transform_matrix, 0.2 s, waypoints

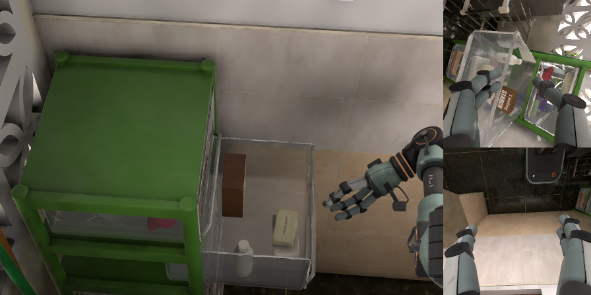R 313 -327 580, 0 0 -100, 0 100 0, 126, tips 0 -75 146, 12 74 147, -12 74 147. L 426 341 204, -37 80 -47, -24 41 88, 48, tips 0 33 145, 12 -32 147, -12 -32 146. Camera -358 495 1476, 58 6 -81, 9 -100 -1
right matrix: -1.000 0.000 -0.002 0.313 0.000 1.000 0.001 -0.327 0.002 0.001 -1.000 0.580; gripper: 0.126; thumb: 0.000 -0.075 0.146; index: 0.012 0.074 0.147; middle: -0.012 0.074 0.147
left matrix: -0.896 -0.239 -0.375 0.426 -0.443 0.405 0.800 0.341 -0.039 0.882 -0.469 0.204; gripper: 0.048; thumb: 0.000 0.033 0.145; index: 0.012 -0.032 0.147; middle: -0.012 -0.032 0.146

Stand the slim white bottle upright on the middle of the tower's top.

right matrix: -1.000 0.000 -0.001 0.314 0.000 1.000 0.000 -0.327 0.001 0.000 -1.000 0.580
left matrix: -0.841 -0.365 -0.399 0.433 -0.520 0.347 0.780 0.353 -0.146 0.864 -0.482 0.210
